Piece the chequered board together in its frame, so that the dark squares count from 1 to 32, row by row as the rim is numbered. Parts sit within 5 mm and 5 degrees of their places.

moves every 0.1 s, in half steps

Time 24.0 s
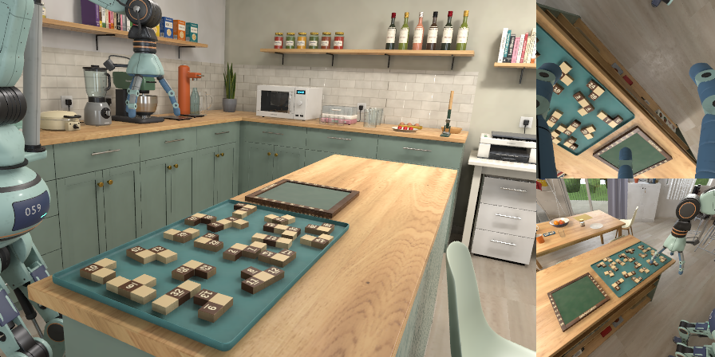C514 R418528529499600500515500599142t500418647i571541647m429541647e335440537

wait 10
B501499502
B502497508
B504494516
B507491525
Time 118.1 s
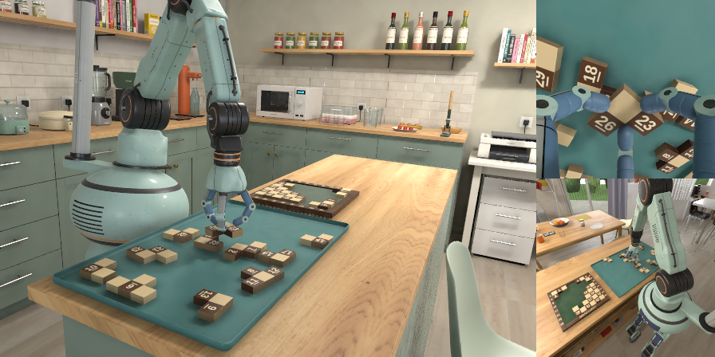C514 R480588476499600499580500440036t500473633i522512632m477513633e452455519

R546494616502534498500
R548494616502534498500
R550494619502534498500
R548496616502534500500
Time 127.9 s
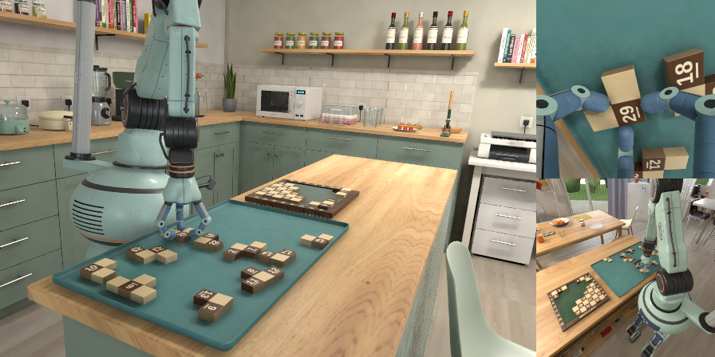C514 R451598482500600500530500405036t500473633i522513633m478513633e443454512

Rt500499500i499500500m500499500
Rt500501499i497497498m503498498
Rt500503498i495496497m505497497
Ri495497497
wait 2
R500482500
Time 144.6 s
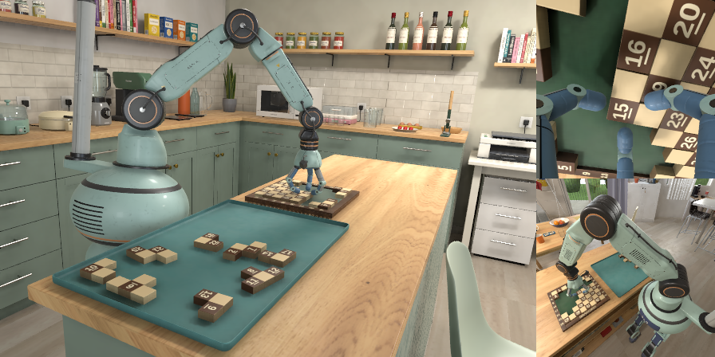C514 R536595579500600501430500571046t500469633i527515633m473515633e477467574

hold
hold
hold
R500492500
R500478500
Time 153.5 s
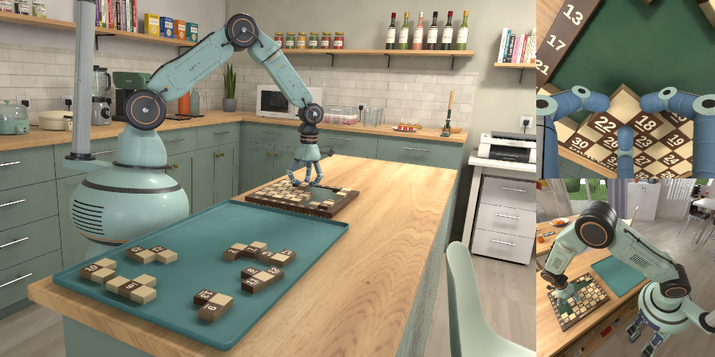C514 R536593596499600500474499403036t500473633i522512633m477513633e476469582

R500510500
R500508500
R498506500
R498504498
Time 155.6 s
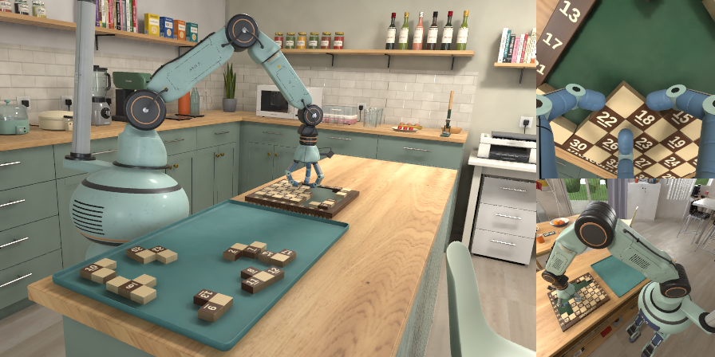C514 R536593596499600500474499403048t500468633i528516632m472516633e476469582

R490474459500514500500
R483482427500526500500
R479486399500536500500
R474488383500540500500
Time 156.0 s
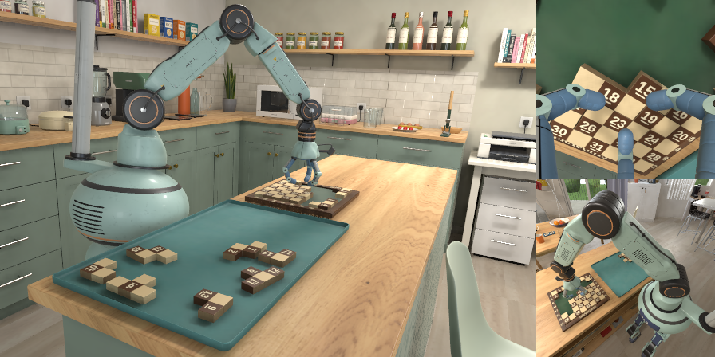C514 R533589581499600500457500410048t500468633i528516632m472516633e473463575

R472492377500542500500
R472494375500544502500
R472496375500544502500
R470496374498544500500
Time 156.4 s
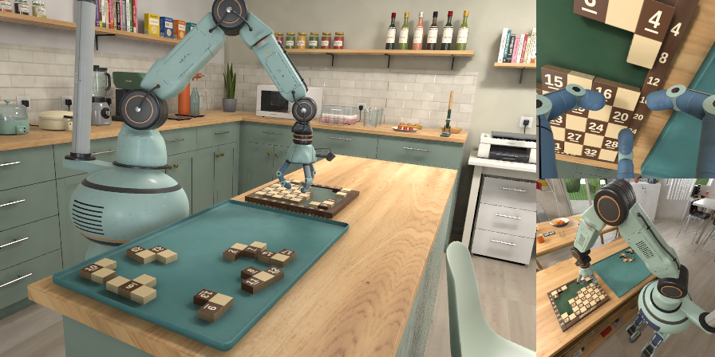C514 R527587554499600502430500428048t500468633i528516632m472516633e470459562

R470496372498546500500
R472498375498544500500
R470500372498544500500
R470500374498544500500
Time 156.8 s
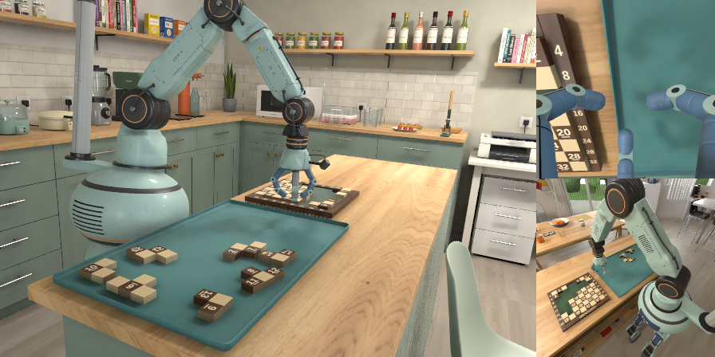C514 R521587527500600502410501456048t500468633i528516632m472516633e468457548

R472500373498544502500
R472502373498544502500
R472504375498544500500
R472502375498544500500
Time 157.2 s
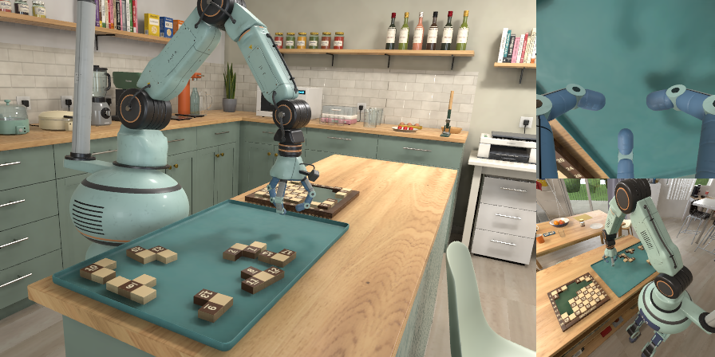C514 R515587499500600502401500488048t500468633i528516632m472516633e467459533

R472502375498544500500
R472504373498546500500
R472506373498544500500
R470508374498544500500
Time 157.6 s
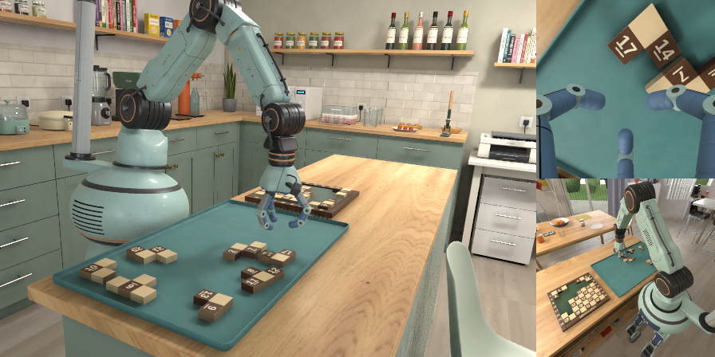C514 R509588471500600501402500522048t500468633i528516632m472516633e465465517

R470508374498544500500
R474508381498542500500
R477510393498538500500
R480510411498530502500
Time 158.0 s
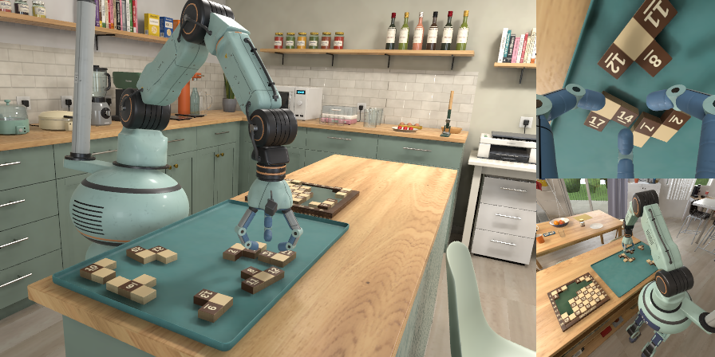C514 R503589448501600501413500549048t500468633i528516632m472516633e462474502

R483512429498524502500
R488512449498518500500
R494512468498512500500
R497508484498506500500
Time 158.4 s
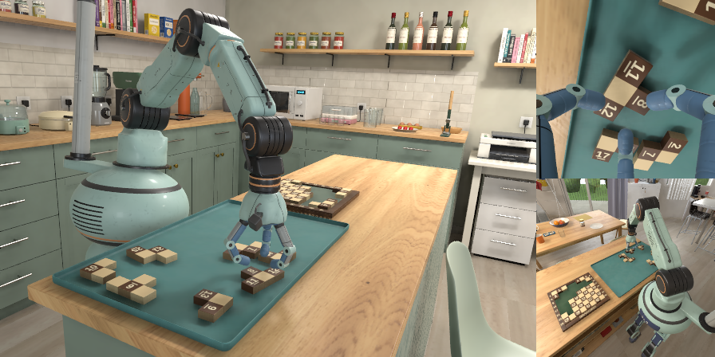C514 R500592434500600500422500563048t500468633i528516632m472516633e461481494

hold
hold
hold
R502514500
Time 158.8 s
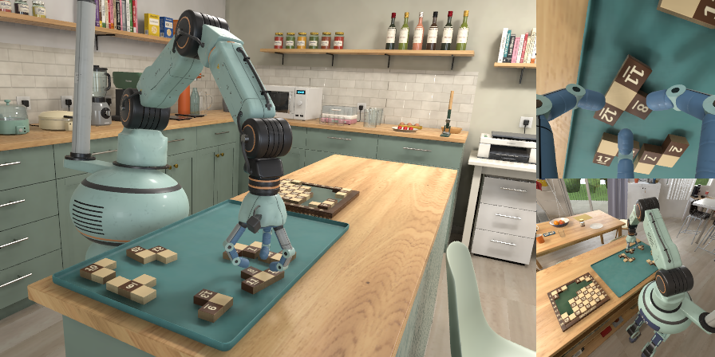C514 R500593433500600500423500564048t500468633i528516632m472516633e461481494

R502528500
R502528500
R500520500
R500510502
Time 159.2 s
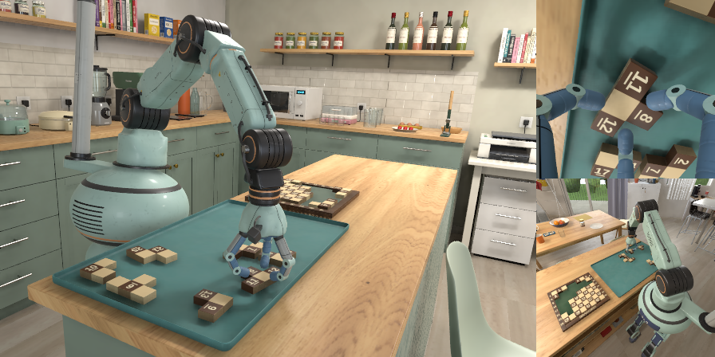C514 R500598433500600500423500564048t500468633i528516632m472516633e462484493

R500506502
hold
hold
hold
Rt500504500i496498500m504498499
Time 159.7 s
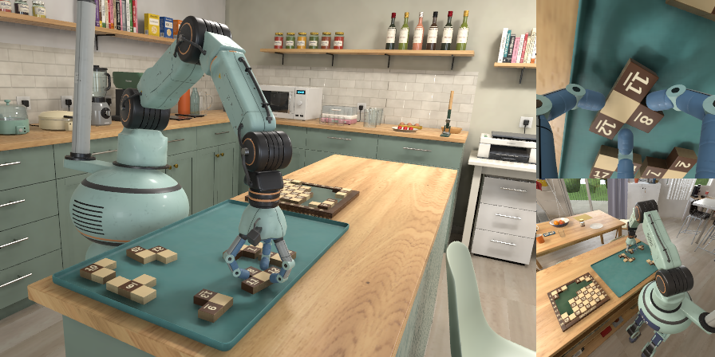C514 R500599433500600500423500564048t500468633i528516632m472516633e462485493

hold
Ri496498500
Rt500506500i496498500m504497500
Rt500501500i496498500m504497500
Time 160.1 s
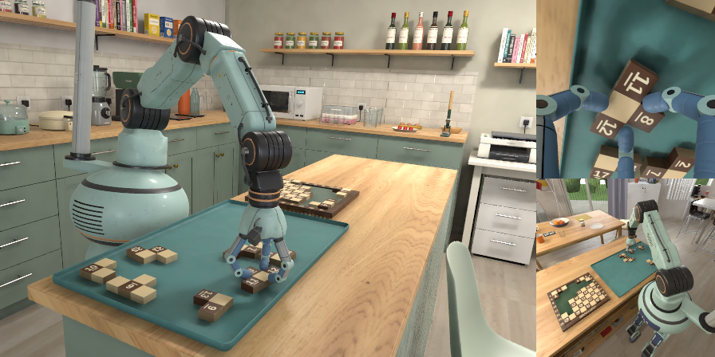C514 R500599433500600500423500564040t500472633i524515633m476515633e462485493

Ri501500500m504497500
Rt500502499i499498499m502498499
Rt500505497i496496497m503497497
hold
Rt500506498
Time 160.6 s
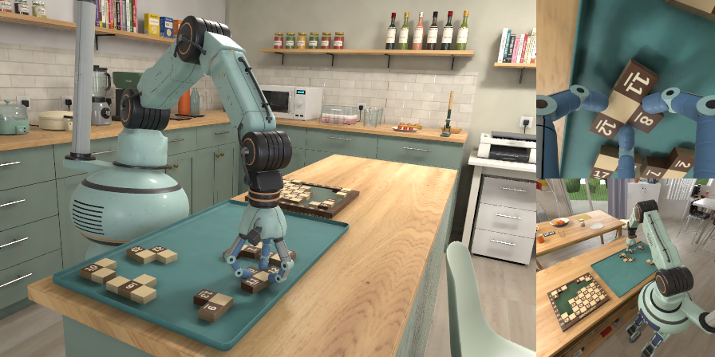C514 R500599433500600500423500564038t500472633i523514632m479514632e462485493

Ri496496498
hold
hold
R500482500
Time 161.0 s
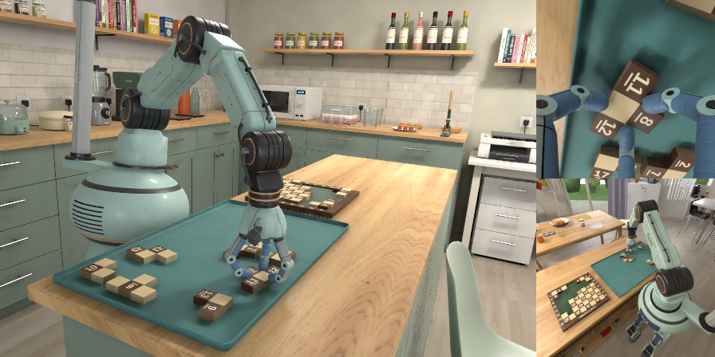C514 R500599433500600500423500564038t500472633i523515632m479514632e462485493

R500466504502498500500
R507464524500482500500
R516472551500462500500
R526478581500440500500i497495498m501496499
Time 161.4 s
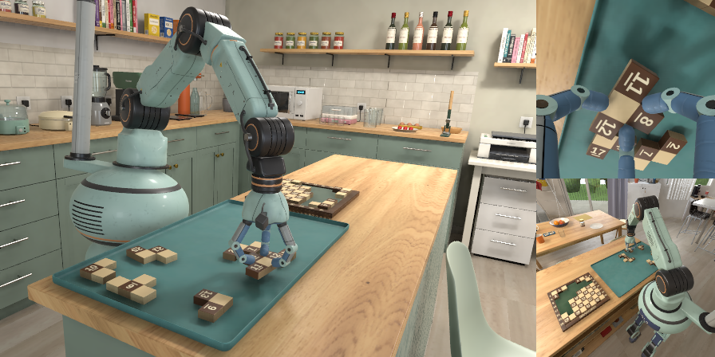C514 R501593437500600500417500556038t500472634i523515632m479514632e462478498

R531482602500422500500
R537484614500412500500
R536488618500412500500
R536492618502410500500
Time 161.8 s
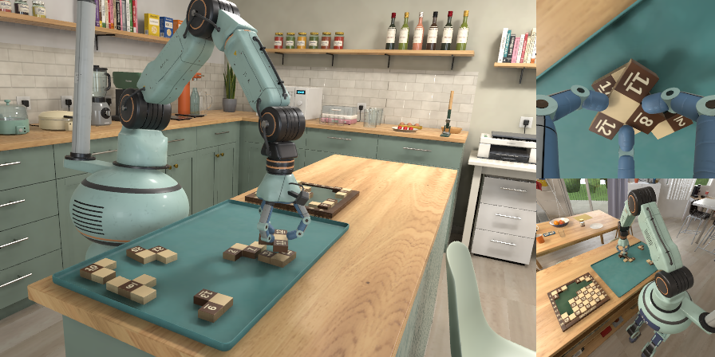C514 R509588463501600499400501492038t500472634i523514632m478514632e465468512

R537492616502410500500
R536492618502410500500
R536494620502410500500
R537496616502412500500
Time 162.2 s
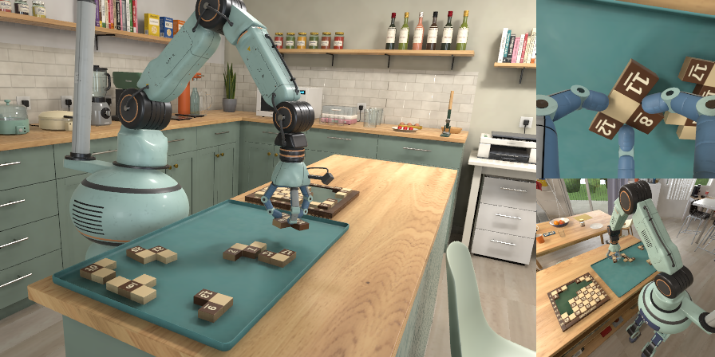C514 R517587489500600501428501430038t500472634i523514632m478514632e468463527

R537498616502412500500
R538498618500408500500
R536498618502410500500
R536500618502410500500t500506496m500496499
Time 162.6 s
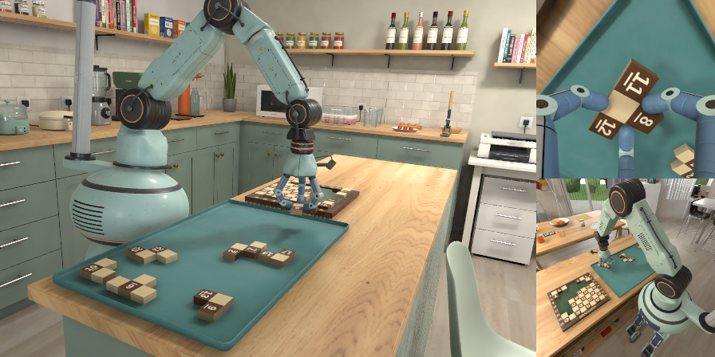C514 R525586514500600501488501401038t500472634i523514632m478514632e471461541

R536502618502410500500
R538502618502410500500
R537504616502410500500
R535506608502418500500
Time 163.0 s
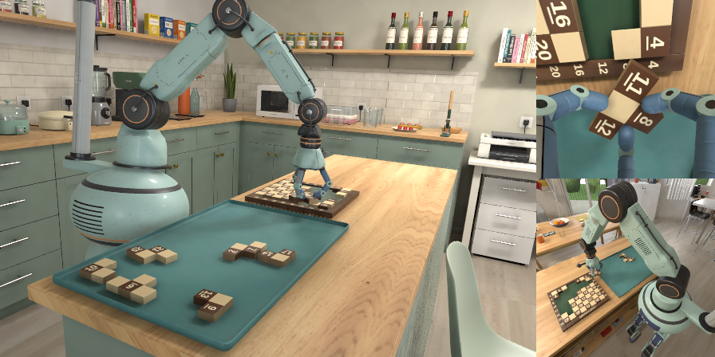C514 R531587537499600501547501412038t500472633i523514632m478513632e474462555

R530508594502430500500
R524510577502442500500
R517510557500454500500
R512510537500470500500
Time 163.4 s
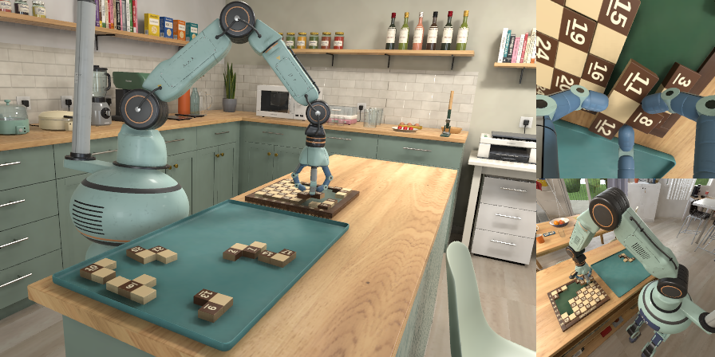C514 R537589557498600500585502448038t500472633i523514632m478513632e477465563

R507510522502484500500
R504506510
hold
hold
R500500498500500500500
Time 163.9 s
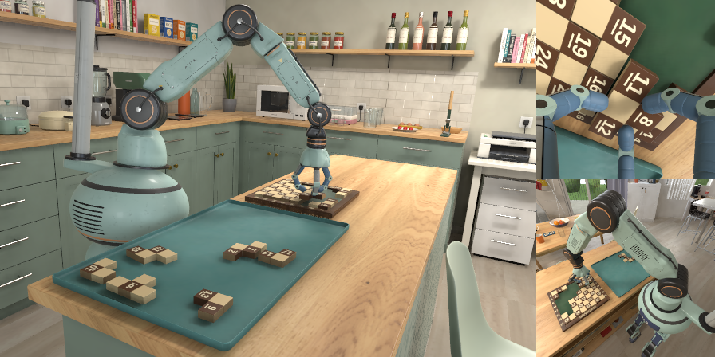C514 R538591560498600501589503454038t500472633i523514632m478513632e478466564

hold
R500504500500498500500
R500508500502498500500
R500508500
R500506498
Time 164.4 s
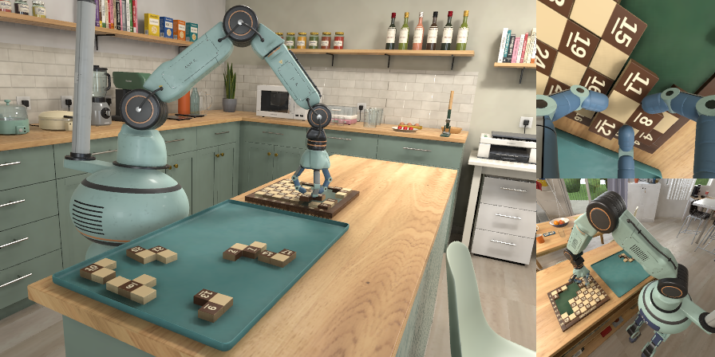C514 R538592560498600502589503455038t500472633i523514632m478513632e478467564

R500504500
R500504500
R500508500
R500510500
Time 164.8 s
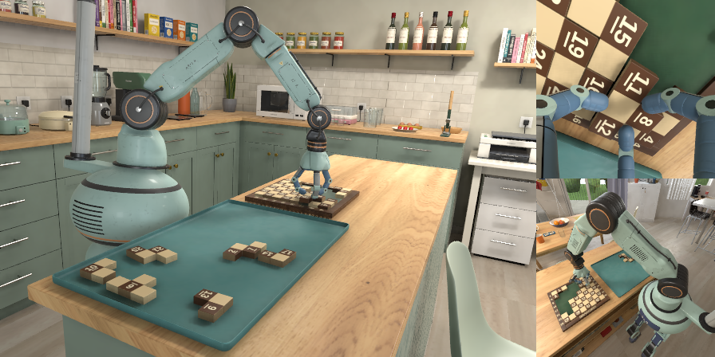C514 R538593560498600502589503455038t500472633i523514632m478513632e479468564

R500508500
R498506500
R498506500
R498504498
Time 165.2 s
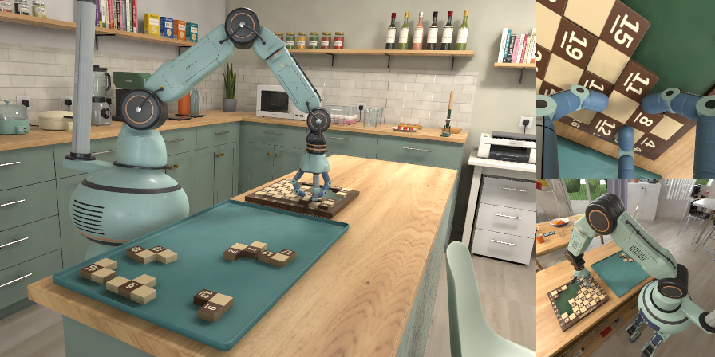C514 R538595560498600502589503455038t500472633i523514632m478513632e480468564

R498502498
hold
hold
R500502500t500503498i499497499m500498500
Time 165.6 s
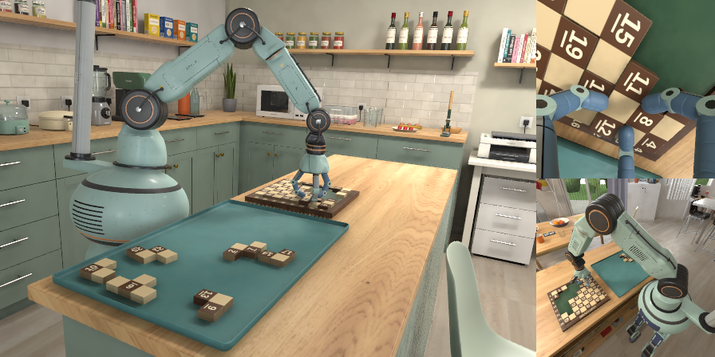C514 R538595560498600502589503455038t500472633i523514632m478513632e480468564

Rt500500501i499500500m501500500
Rt500498500i502501500m498501500
Rt500496500i504502500m496502500
hold
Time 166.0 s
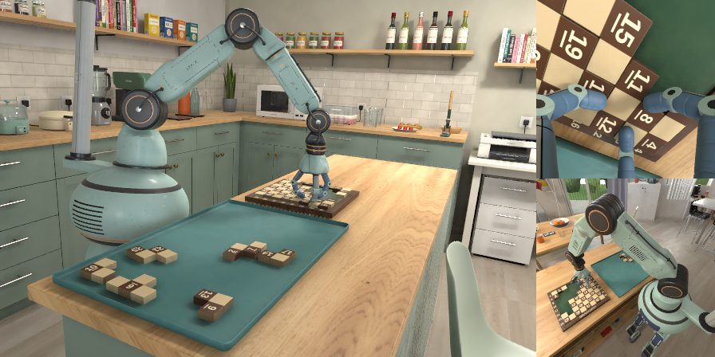C514 R538595560498600502589503455043t500469633i525515633m476515632e480469564

Rm497502500
Rt500500499m498501500
R500498500i501500500
R500490500t500501500
R500478500m499500500
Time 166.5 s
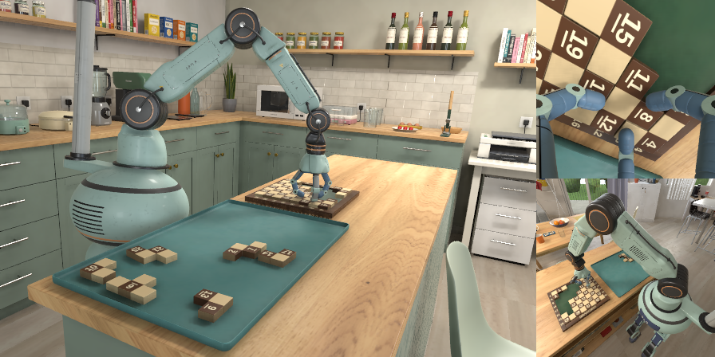C514 R538594560498600502589503455047t500468632i527516633m474516632e480468564

R488474489
R471476471500502500500
R450482448500504500500
R433486429498504500500
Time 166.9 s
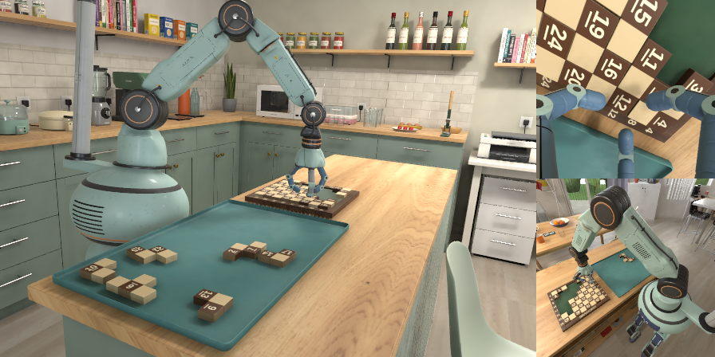C514 R532589554498600502589503454047t500469633i527516633m473516632e475462561

R420488416498506500500
R416492412500506500500
R416494410500506500500
R414496410498506502500
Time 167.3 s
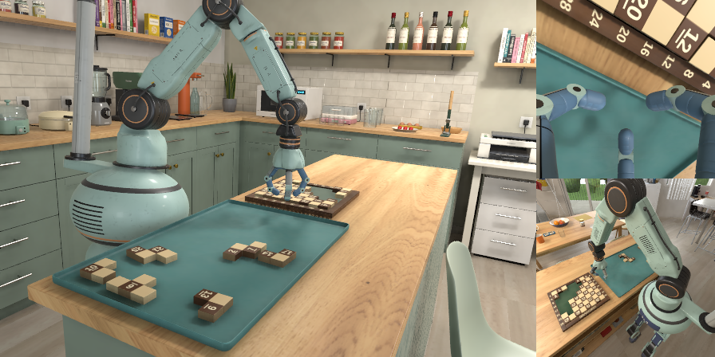C514 R517588537499600502587502451047t500469633i527516633m473516632e466455552

R414496412498506502500
R414498410498506502500
R414500410498508502500
R414500408498508500500
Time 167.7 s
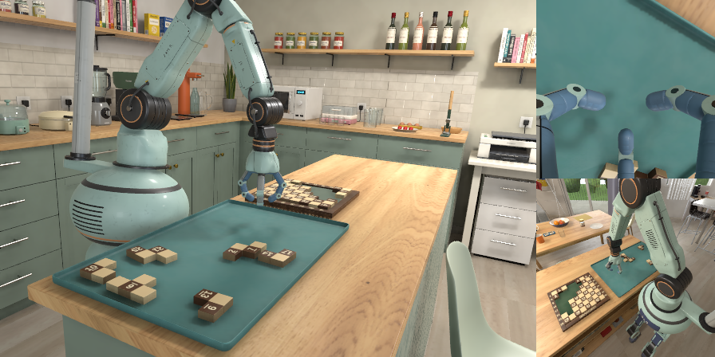C514 R498587518499600502585502447047t500469633i527516633m473516632e458451542

R416500410498506500500
R412500408498506502500
R414500410498506502500
R414502410498506502500
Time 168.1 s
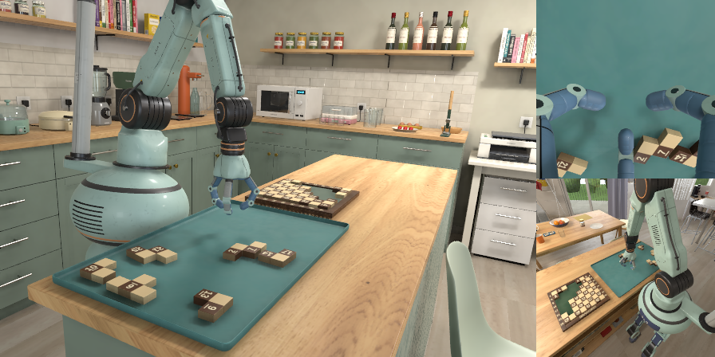C514 R477586495500600502582501442047t500469633i527516633m473516632e450449531

R414504408498506502500
R416504408498506502500
R416504408498508502500
R414504408498508502500
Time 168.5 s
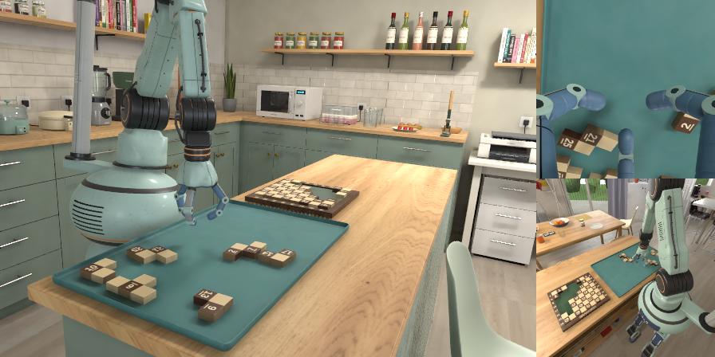C514 R459587476500600502579501438047t500469633i527516633m473516632e442450518

R412504408498506502500
R414506408498506502500
R416508408498506500500
R414508408498506500500
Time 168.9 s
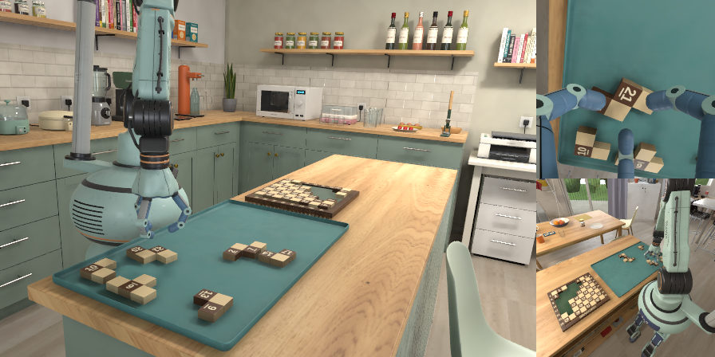C514 R443588458500600501576501435047t500469633i527516633m473516632e431454504

R420508412498506502500
R428510422498506502500
R439512435498506502500
R451512446
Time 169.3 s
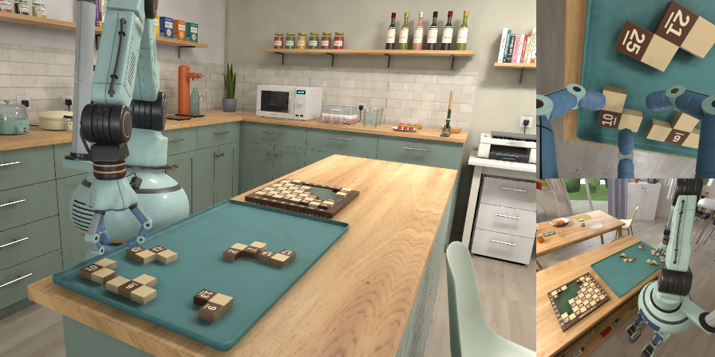C514 R426590441501600501573500431047t500469633i527516633m473516632e421460494

R466510460498502502500
R479510477
R488508489
R496504496
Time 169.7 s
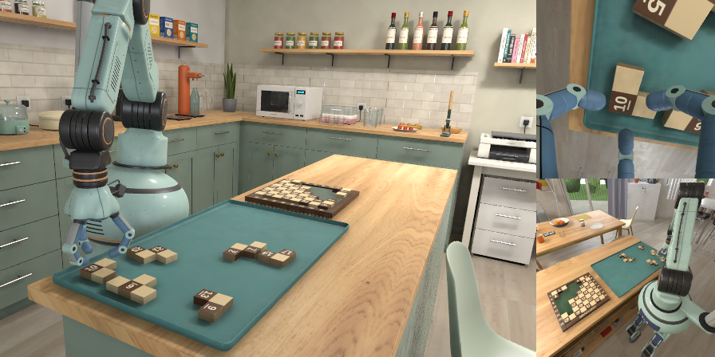C514 R419593433500600500572500430047t500469633i527516633m473516632e418464490

hold
hold
hold
R500512500
R500524498500502500500
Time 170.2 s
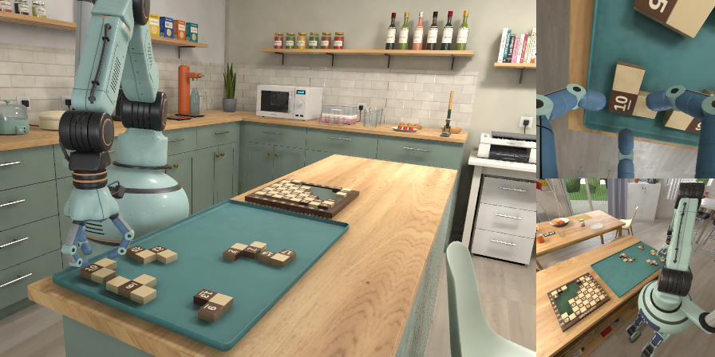C514 R419594433500600500572500430047t500469633i527516633m473516632e418464489

R500524498
R500518500
R500512500
hold
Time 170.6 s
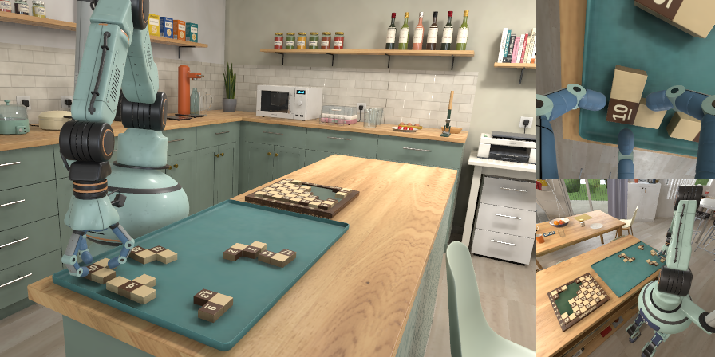C514 R419598433500600500571500430047t500469633i527516633m473516632e419467487

R500502500
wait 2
Rt500504500i496497500m504497501
hold
Ri496497500m504497500
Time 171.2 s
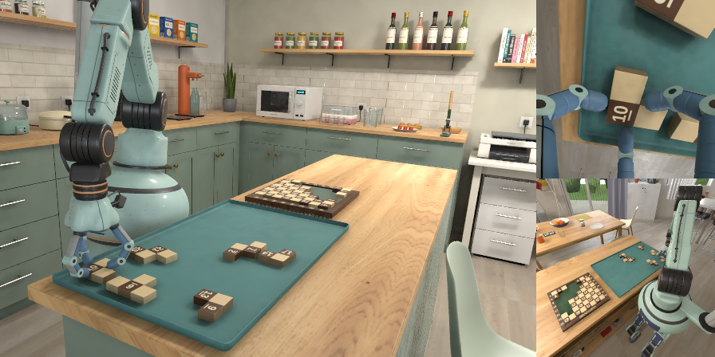C514 R419598433500600500571500430043t500471633i525515633m475515633e419467487

Rt500506500i496497500m505497500
Ri496498500m505497500
Ri499500500m501500500
Rt500501498i497498498m503498498
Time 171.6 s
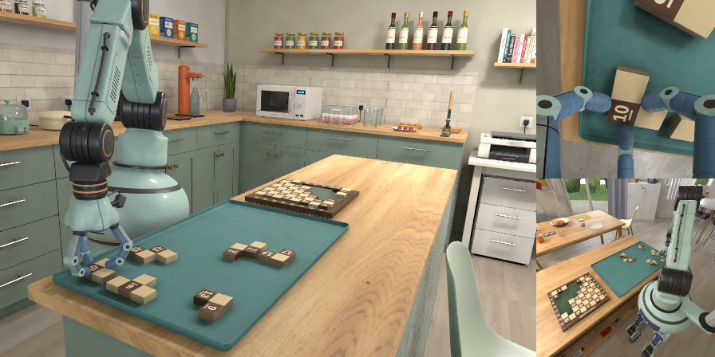C514 R419598433500600500571500430036t500475634i523513634m478513634e419467487

Rt500502497i494496496m506497496
hold
Ri494497497
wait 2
R500482500
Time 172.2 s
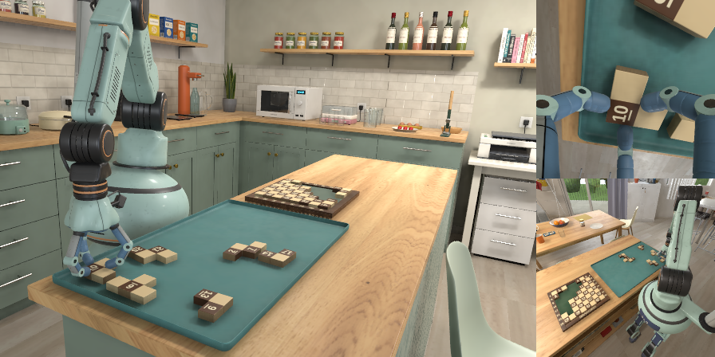C514 R419598433500600500571500430036t500474633i523513633m478512633e419467487

R502466504500498500500
R517466523500486500500
R538474544500474500500
R561482567500460500500
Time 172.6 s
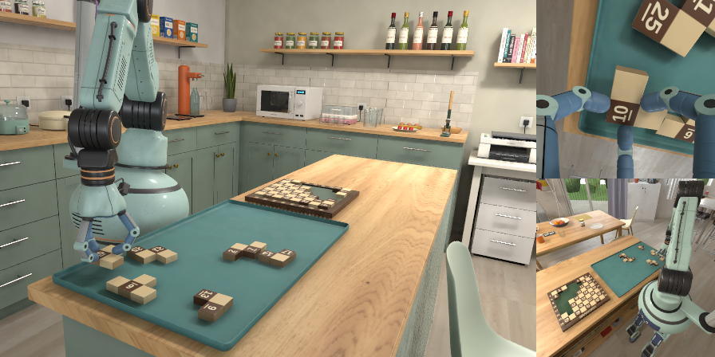C514 R423592438500600500578500437036t500474633i523513633m478512633e421461493

R576486584500448500500
R584488594500442500500
R583490598502442500500
R585492598502442500500
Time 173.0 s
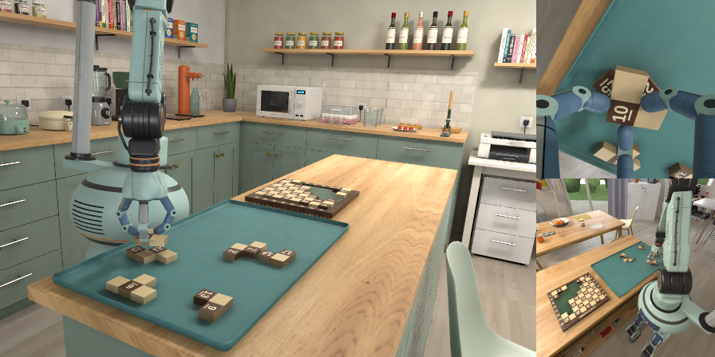C514 R438589455500600499595500469036t500474633i523513633m478512633e431454505

R586492596502440498500
R587494598502440498500
R585494598502440500500
R585494598502440500500
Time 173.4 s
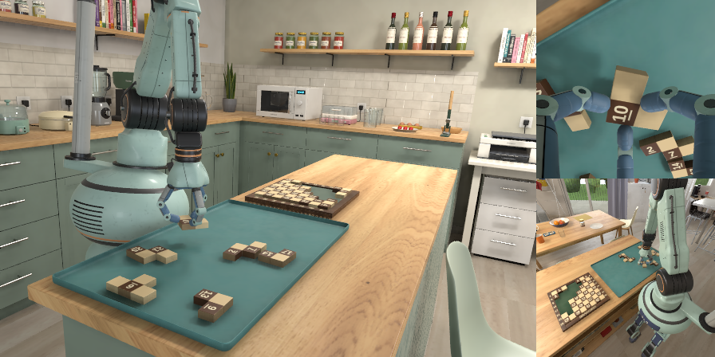C514 R456588476500600500599500513036t500474633i523513633m478512633e442449520

R587496598502440498500
R589496598502440498500
R587496598502440498500
R587498600502440498500
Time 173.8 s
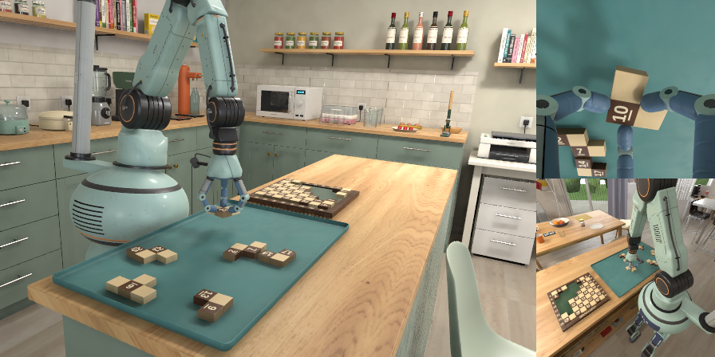C514 R474587498499600500583501555036t500474633i523513633m478512633e450448534

R589498600502440498500
R589498598502442498500
R589498598502440500500
R587498598502440500500
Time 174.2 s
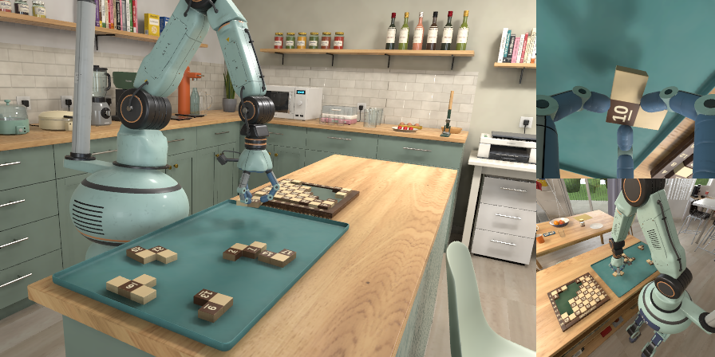C514 R495586522499600500545501589036t500474633i523513633m478512633e457449547

R587500598502442498500
R589500598502442498500
R589500598502440498500
R589502600502440500500
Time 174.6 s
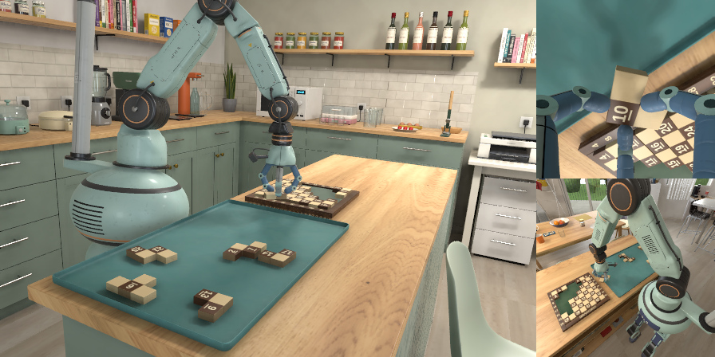C514 R514586544499600500502500600036t500474632i523513633m478512633e464453558

R587504598502440500500
R587504598502440498500
R587504598502442498500
R580506590500446498500
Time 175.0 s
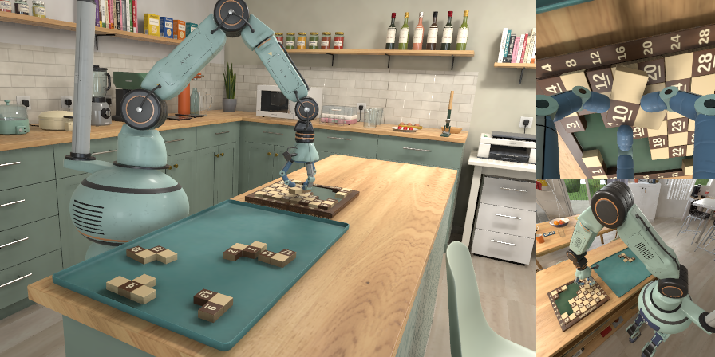C514 R532587565499600500458500591036t500474632i523513633m478512633e472461567

R570508577500452498500
R557510563502462500500
R544510546502472500500
R531510531502480498500
